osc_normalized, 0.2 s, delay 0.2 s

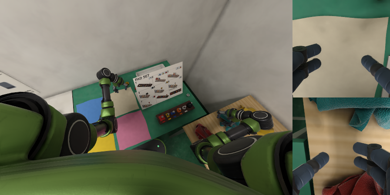R 372 -529 882, 0 0 -100, -78 -62 0, 34, tips 0 -26 145, 12 25 146, -12 25 146. L 535 295 873, 0 0 -100, 39 -92 0, 57, tips 0 38 146, 12 -37 146, -12 -37 146. Base. Head 8 62. Camera 97 8 1615, 46 7 -88, 14 -99 0

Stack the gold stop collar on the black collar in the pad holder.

[0.000, 0.000, 0.000, 0.000, 0.000, 0.000, 0.45, 0.000, 0.000, 0.000, 0.000, 0.000, 0.000, 0.000, 0.000, 0.000, 0.237, -0.059, -0.054, 0.000, 0.000, -0.122, 0.08, 0.000, 0.000, 0.000, 0.000, 0.000, 0.000, 0.000, 0.000, 0.000, 0.000, 0.000, 0.000, 0.000, 0.000]
